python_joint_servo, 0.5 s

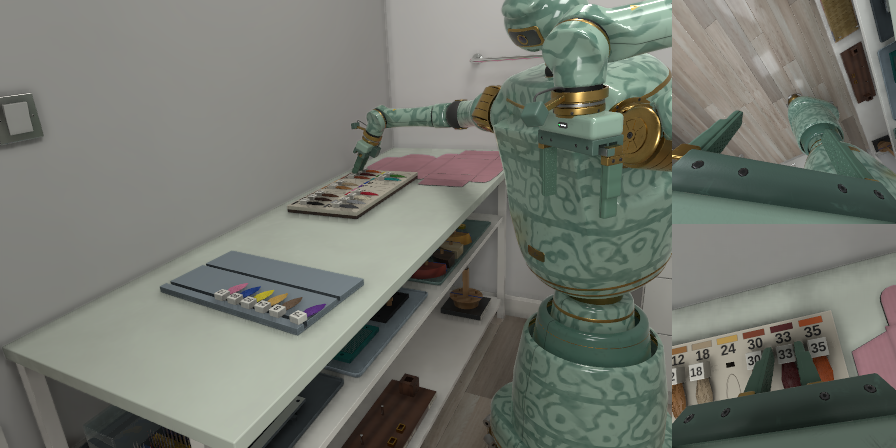R joints 137 109 -117 64 -121 70 -16, 323 -832 48, 34 -34 -87, -71 -70 0, 29. L joints 28 128 7 132 163 -98 67, 336 333 251, -4 0 -100, 1 -100 0, 110. Torso joints 194. Base. Camera 823 931 490, -21 -92 -33, -96 25 -10
right.servo_j([2.387, 1.895, -2.038, 1.116, -2.113, 1.226, -0.272])
right.gripper.move(0.029)
left.servo_j([0.494, 2.239, 0.120, 2.303, 2.849, -1.719, 1.162])
left.gripper.move(0.110)
torso.move(0.194)
base.move(0.000, 0.000, 0.000)

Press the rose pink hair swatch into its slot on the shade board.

right.servo_j([2.334, 1.894, -1.942, 1.154, -2.146, 1.300, -0.292])
left.servo_j([0.493, 2.238, 0.120, 2.304, 2.848, -1.718, 1.162])
